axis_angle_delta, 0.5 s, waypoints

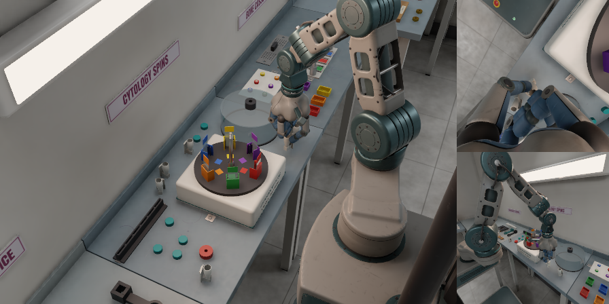R 364 -296 81, 0 -1 -100, 99 -13 0, 14, tips 0 -16 157, -23 0 96, 0 17 158, 16 0 128. Base. Camera 25 736 1055, 33 -64 -69, -89 -45 -1

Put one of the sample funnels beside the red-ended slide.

position: 2.0 10.0 13.2; rotation: 0.01 0.00 -1.00 40.5; gripper: 0.0; thumb: 0.0 0.6 -0.3; index: -0.1 0.0 0.1; middle: 0.0 -1.0 -0.5; ring: 0.3 0.0 -0.3
base: 0.0 0.0 0.0
